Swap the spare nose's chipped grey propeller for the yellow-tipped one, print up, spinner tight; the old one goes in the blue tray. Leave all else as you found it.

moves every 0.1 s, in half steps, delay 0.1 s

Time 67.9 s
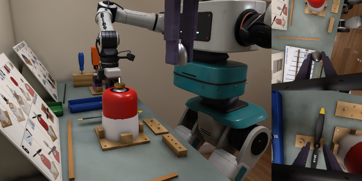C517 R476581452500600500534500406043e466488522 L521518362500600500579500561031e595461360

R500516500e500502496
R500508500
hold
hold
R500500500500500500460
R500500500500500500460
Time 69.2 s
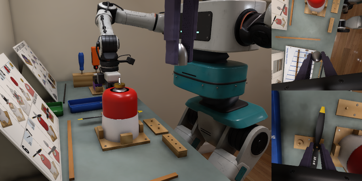C517 R476584452500600500534500406023e466489521 L521518362500600500579500561031e595461360

R500474500
R500462500500504500500
R500448500500516500500
R500438500500528500500
R500432500500534500500e510460510
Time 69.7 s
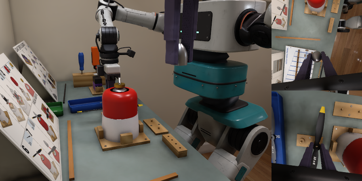C517 R476576452500600500529500404023e466485523 L521518362500600500579500561031e595461360

R500430500500536500500e513458507
R501430502502536499500e514458509
R500430500502536499500
R499430498500536500500
R500430500500536500500
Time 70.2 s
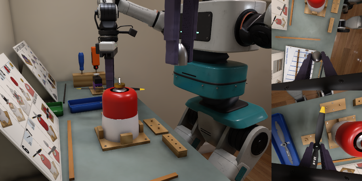C517 R476556452500600500495500400023e470474525 L521518362500600500579500561031e595461360

R501434497500536500500
R502438492500536500500
R508446485500536500500
R508456477500536500500
R510468472500534500500e519474472
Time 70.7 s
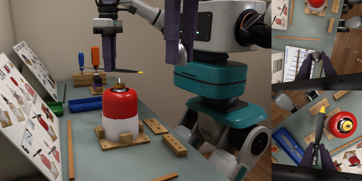C517 R476539450500600500461500408023e473466525 L521518362500600500579500561031e595461360

R511476467500534500500
R514484458500536500500
R517492452500536500500
R518498449498536501500
R519500447498536501500
